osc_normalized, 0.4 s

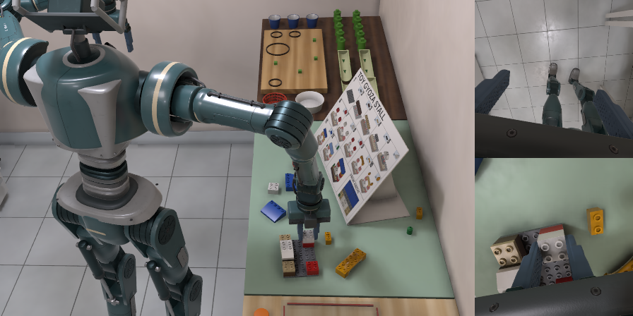R 113 -543 43, 1 0 -100, 40 -92 0, 30. L 428 213 353, 0 0 -100, 0 -100 0, 110. Base. Camera -917 -827 1257, 69 32 -65, 38 -92 -6

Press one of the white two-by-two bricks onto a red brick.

[0.000, 0.000, 0.000, -0.001, -0.004, 0.001, 0.25, 0.000, 0.000, 0.000, 0.000, 0.000, 0.000, -1.00, 0.000, 0.000, 0.000]
